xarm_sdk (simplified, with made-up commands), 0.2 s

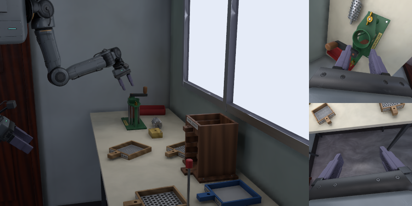R 503 -148 990, 39 63 -67, 85 -52 0, 94. L 208 690 1045, 20 33 -92, -43 -82 -39, 46. Base. Camera 1559 -746 1408, -61 76 -23, 78 62 0
right.set_servo_cartesian([503.1, -147.7, 990.4, 179.6, -47.7, 59.0])
right.set_gripper_position(850)
left.set_servo_cartesian([207.5, 689.6, 1045.0, -157.3, -1.4, -28.2])
left.set_gripper_position(418)
base.move(0.0, 0.0, 0.0)

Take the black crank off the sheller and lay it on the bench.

right.set_servo_cartesian([503.0, -147.7, 990.3, 179.6, -47.7, 58.9])
left.set_servo_cartesian([203.4, 693.8, 1046.0, -157.7, -5.5, -19.7])
base.move(0.1, 0.0, 0.0)
